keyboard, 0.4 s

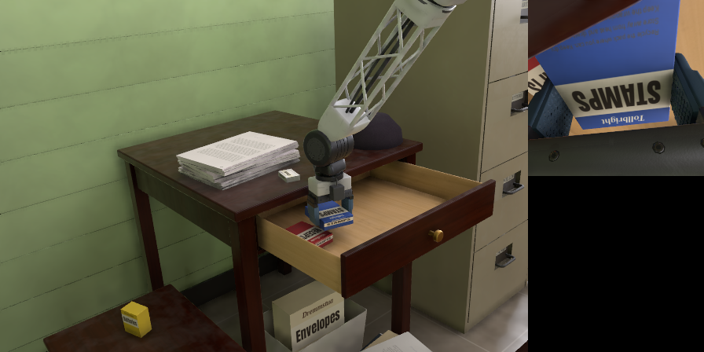R 130 546 1140, 0 100 0, 93 0 36, 83. Camera 607, -3 35 94, 100 8 0

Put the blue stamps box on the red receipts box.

> a44 f3 s23 q15 x14
